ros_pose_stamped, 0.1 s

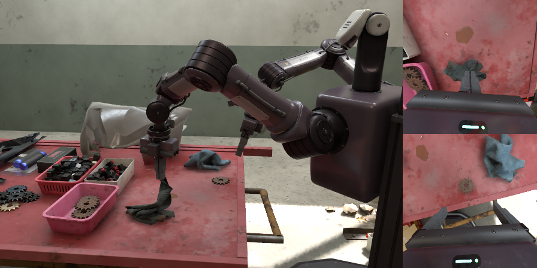R 452 56 142, 23 16 -96, 57 -82 0, 110. L 466 400 123, 0 0 -100, -89 -45 0, 2. Camera -409 958 587, 73 -61 -30, -64 -77 0
right_pose: {position: {x: 0.4524, y: 0.0561, z: 0.1421}, orientation: {x: -0.944, y: -0.298, z: -0.133, w: 0.041}}
right_gripper: {position: 0.1100}
left_pose: {position: {x: 0.4662, y: 0.4002, z: 0.1234}, orientation: {x: 0.852, y: -0.524, z: -0.001, w: 0.000}}
left_gripper: {position: 0.0015}

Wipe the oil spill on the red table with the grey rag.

right_pose: {position: {x: 0.4526, y: 0.0559, z: 0.1418}, orientation: {x: -0.944, y: -0.298, z: -0.133, w: 0.041}}
left_pose: {position: {x: 0.5016, y: 0.3608, z: 0.1265}, orientation: {x: 0.856, y: -0.516, z: 0.018, w: 0.007}}
left_gripper: {position: 0.0000}
